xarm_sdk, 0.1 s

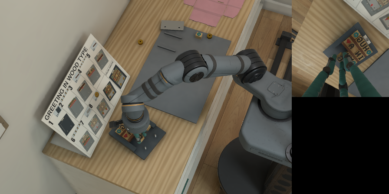R 523 282 74, 0 0 -100, 98 -19 0, 27. Base. Camera 142 825 1644, 24 -40 -88, -91 -41 -6
arm.set_servo_cartesian([522.7, 282.2, 73.5, -179.8, 0.1, 78.8])
arm.set_gripper_position(177)
base.move(0.0, 0.0, 0.0)

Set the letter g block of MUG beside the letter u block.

arm.set_servo_cartesian([522.2, 285.0, 72.3, -180.0, -0.3, 76.2])
arm.set_gripper_position(138)
base.move(0.0, 0.1, 0.0)
